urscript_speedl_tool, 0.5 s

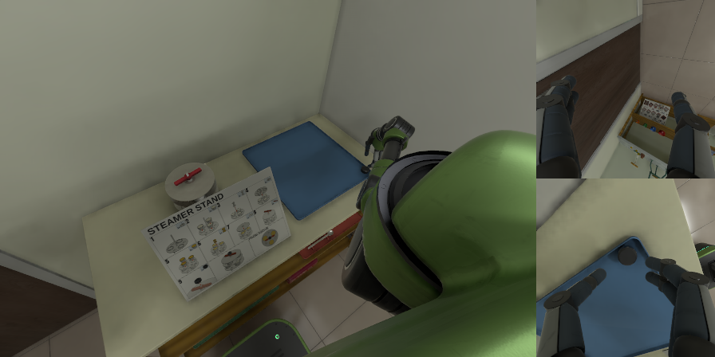R 454 751 706, 0 100 0, 8 0 -100, 54, tips 0 -36 145, 12 35 146, -12 35 146. L -760 699 23, -53 81 25, 31 46 -83, 126, tips 0 75 145, 12 -74 147, -12 -74 147. Base. Head -33 51. Camera 838, 0 78 62, 100 0 0

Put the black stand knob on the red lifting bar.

speedl(in_tool([0.003, 0.004, 0.032, 0.01, 0.00, -0.02]), a=5) # right
rq_move(144) # right
set_thumb([0.000, 0.000, 0.000]) # right
set_index([0.000, 0.000, 0.000]) # right
set_middle([0.000, 0.000, 0.000]) # right
speedl(in_tool([0.000, 0.000, 0.000, 0.00, 0.00, 0.00]), a=5) # left
rq_move(0) # left
set_thumb([0.000, 0.000, 0.000]) # left
set_index([0.000, 0.000, 0.000]) # left
set_middle([0.000, 0.000, 0.000]) # left
set_base([0.000, 0.000, 0.000])
set_head([0.00, 0.00])
